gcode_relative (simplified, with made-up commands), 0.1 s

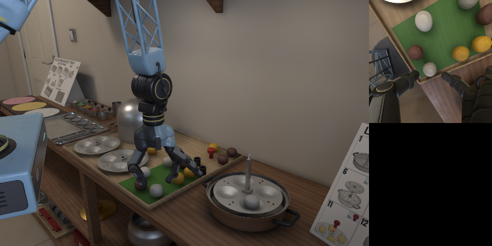R 453 134 888, 0 0 -100, 99 -11 0, 53, tips 0 -39 176, 30 125 157, 0 37 178, -30 124 157. Camera 260 -597 1328, 34 88 -34, 93 -37 -1

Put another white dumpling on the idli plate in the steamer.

G91 G1 X0.0 Y0.2 Z-4.2 A0.0 B0.0 C0.0 S49.2
M100 (thumb) 0.0 2.8 0.1
M100 (middle) 0.0 -3.1 0.0
